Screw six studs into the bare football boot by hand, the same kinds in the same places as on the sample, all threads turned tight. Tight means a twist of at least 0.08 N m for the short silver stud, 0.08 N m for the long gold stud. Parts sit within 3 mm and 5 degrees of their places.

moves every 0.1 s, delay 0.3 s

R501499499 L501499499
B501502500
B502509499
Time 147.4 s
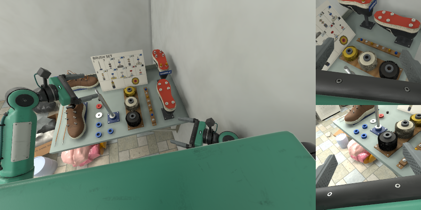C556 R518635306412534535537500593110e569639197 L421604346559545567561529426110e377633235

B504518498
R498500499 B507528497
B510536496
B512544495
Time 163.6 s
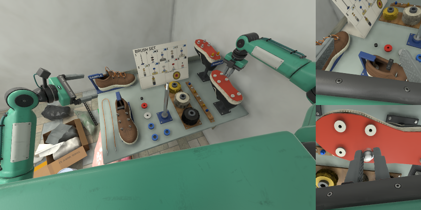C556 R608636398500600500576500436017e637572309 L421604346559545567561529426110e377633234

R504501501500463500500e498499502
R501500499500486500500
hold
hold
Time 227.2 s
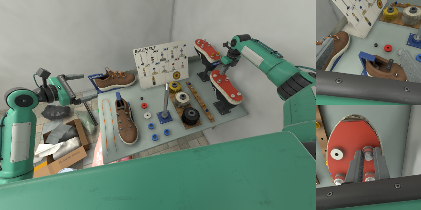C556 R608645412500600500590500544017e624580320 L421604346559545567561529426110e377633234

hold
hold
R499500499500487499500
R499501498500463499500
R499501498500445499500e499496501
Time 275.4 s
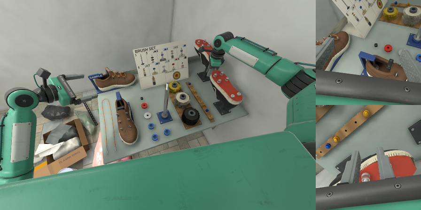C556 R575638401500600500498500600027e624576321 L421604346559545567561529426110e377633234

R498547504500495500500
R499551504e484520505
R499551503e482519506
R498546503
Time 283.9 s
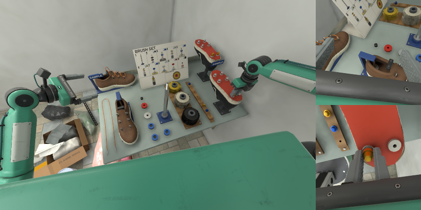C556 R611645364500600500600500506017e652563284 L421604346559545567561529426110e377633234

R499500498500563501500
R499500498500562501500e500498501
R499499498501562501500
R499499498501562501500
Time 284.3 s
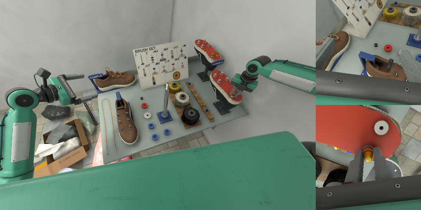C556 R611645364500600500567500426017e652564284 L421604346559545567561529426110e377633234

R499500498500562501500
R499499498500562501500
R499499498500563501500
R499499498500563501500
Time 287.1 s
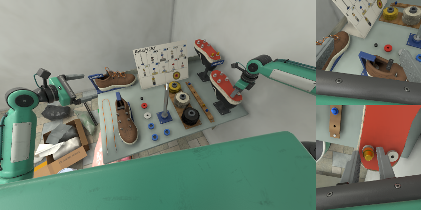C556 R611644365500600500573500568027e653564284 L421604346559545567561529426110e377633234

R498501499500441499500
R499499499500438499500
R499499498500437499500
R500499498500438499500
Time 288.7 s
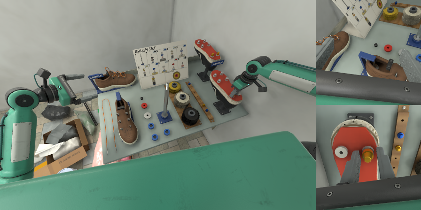C556 R611645364500600500427500432027e652563284 L421604346559545567561529426110e377633234

R499499499500438499500
R499499499500438499500e499499503
R500498499500438499500
R500498499501438500500
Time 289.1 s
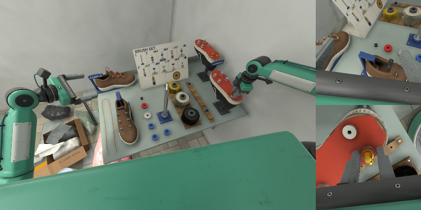C556 R611645364500600500508500400027e652564284 L421604346559545567561529426110e377633234

R499499498500438500500
R499499498500438499500
R499499499500437499500
R500499499500441499473
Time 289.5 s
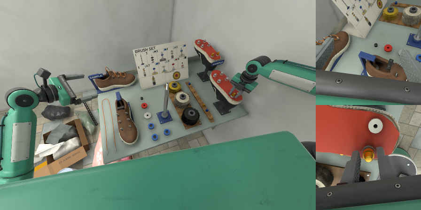C556 R611645364500600500583500444027e653563284 L421604346559545567561529426110e377633234

R500499499501463500500
R499498499501486500500
hold
R499498499500504500500e499499503
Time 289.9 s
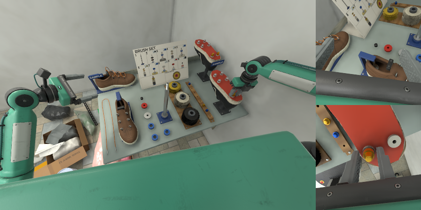C556 R611645364500600500597500524018e652563284 L421604346559545567561529426110e377633234

R499498499500525500500e499499503
R499498499500548500500
R499498499500560501500
R499498499500562501500
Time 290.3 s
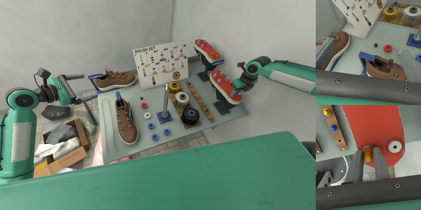C556 R611645364500600500597500524017e652563284 L421604346559545567561529426110e377633234

R499498499500562501500
R499498499500562501500
R499498499501562501500e499498503
R500498499501562501500
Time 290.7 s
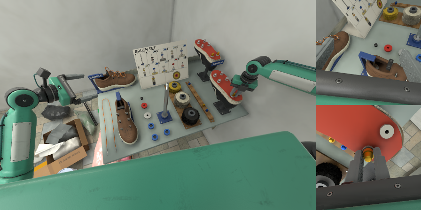C556 R611645364500600500582500443017e652563284 L421604346559545567561529426110e377633234

R500498499501563501500
R500498498501563501500
R500498498500562501500
R500498498500562501500
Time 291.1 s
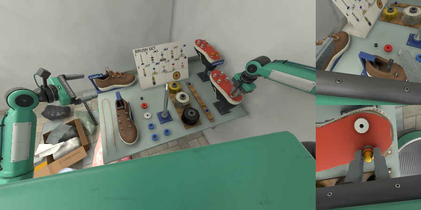C556 R611645364500600500508500400017e652563284 L421604346559545567561529426110e377633234

R500498498500563500500
R499498498500562500500
R499498498500562501500
R499498498500562501500e499499503
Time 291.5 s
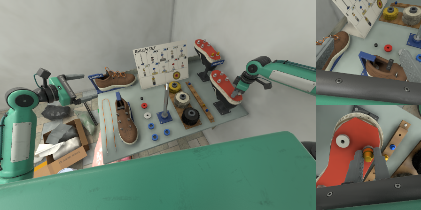C556 R611645364500600500427500432017e652564284 L421604346559545567561529426110e377633234

R499498498500563501500
R499498498500563501500
R499498498500562501500
R499498498500562501500
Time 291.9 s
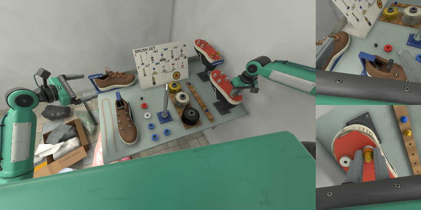C556 R611645364500600500401500515017e652563284 L421604346559545567561529426110e377633234

R499498498501562502500
R499498498501562502500
R499498498500562501500
R499498498500563501500e499499503
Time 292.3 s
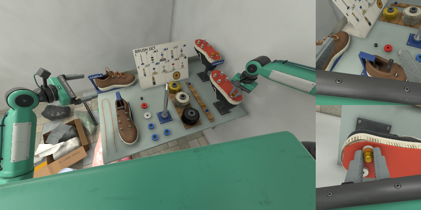C556 R611645364501600500450501587017e652564284 L421604346559545567561529426110e377633234

R498498498500563501500
R499498499500558501500
R499498499500537500500
R499498499500515500500
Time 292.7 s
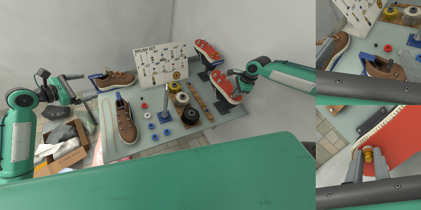C556 R611645364500600500537500593018e652564284 L421604346559545567561529426110e377633234

hold
hold
R499498499501500500510
R499498499501500500509
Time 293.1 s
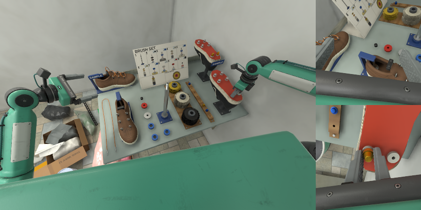C556 R611645364500600500573500568018e652564284 L421604346559545567561529426110e377633234

hold
hold
R499499499500495500500
R499499499500475500500
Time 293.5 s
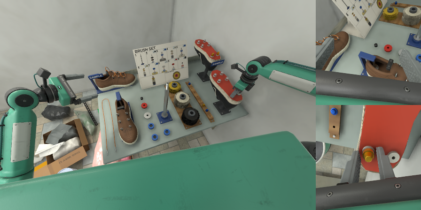C556 R611645364500600501573500568027e652564284 L421604346559545567561529426110e377633234

R500499498500453499500
R500499498500441499500
R500499499500438499500
R499499499500437499500
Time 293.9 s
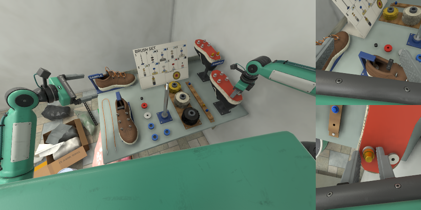C556 R611645364500600500556500583027e653564284 L421604346559545567561529426110e377633234

R499499499500437499500e499499503
R499499499500438499500
R500498499500438499500
R500499498500438499500
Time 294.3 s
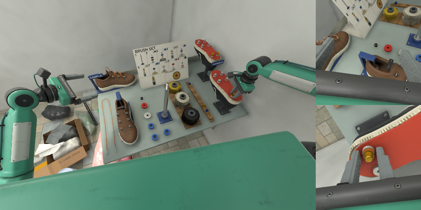C556 R611645364500600500470500595027e652564284 L421604346559545567561529426110e377633234

R499499499500438499500
R499499499500437499500
R499499499500437499500e499499503
R500499499500438499500
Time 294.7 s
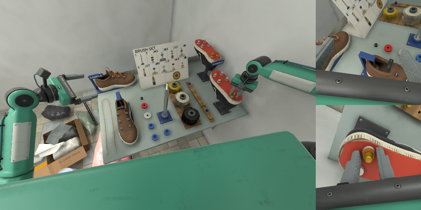C556 R611645364500600500407500537027e652564284 L421604346559545567561529426110e377633234

R500498499500438499500
R499499498500438499500
R499499499500438499500
R499499499500438499500
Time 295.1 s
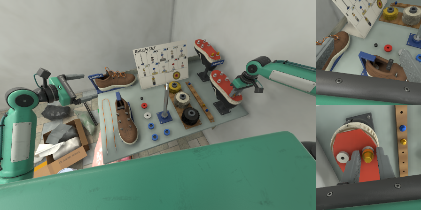C556 R611645364500600500413500450027e652564284 L421604346559545567561529426110e377633234

R500498499500438499500
R499498499501437499500e500498501
R499499499501437499500
R499499499500438499500
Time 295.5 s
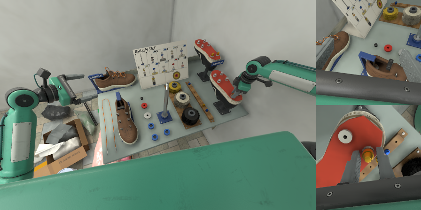C556 R611645364500600500485500401027e652564284 L421604346559545567561529426110e377633234

R500499498500438499500
R500499499500438499500
R500499499500438499500
R499499499500438499500e499498503
